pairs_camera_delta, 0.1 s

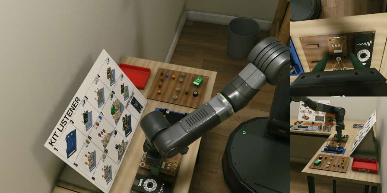R 48 228 1051, 7 62 78, -31 76 -58, 72. Camera 995, -8 -62 -78

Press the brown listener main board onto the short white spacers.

position x=+2 y=+7 z=+9 rotation rx=-0.1 ry=-0.1 rz=+0.1
